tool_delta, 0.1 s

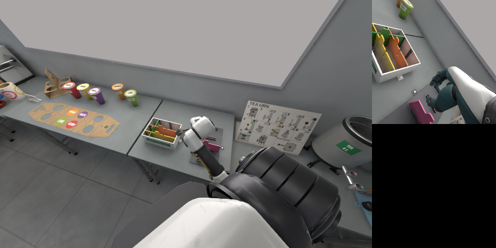R 54 574 417, 9 99 9, -19 -7 98, 29, tips 15 25 124, 23 69 126, 6 69 126, -10 40 66, -21 39 59. Base. Head -35 50. Camera 742, 0 77 64, 100 0 0

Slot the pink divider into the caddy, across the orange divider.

R470479512504506539501t500500500m500500500r500499500l500500500
